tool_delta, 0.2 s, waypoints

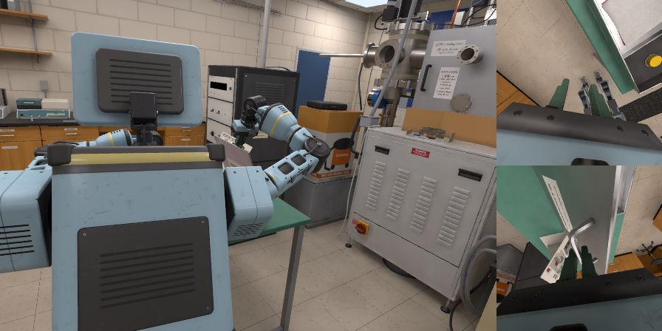R -20 290 1194, -27 90 36, -86 -6 -51, 10. L -341 464 1027, -1 100 1, 95 1 -31, 38. Base. Camera 625, 2 30 95, 100 -8 0

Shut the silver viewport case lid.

R508549520503500497498 L500500500 B500500500
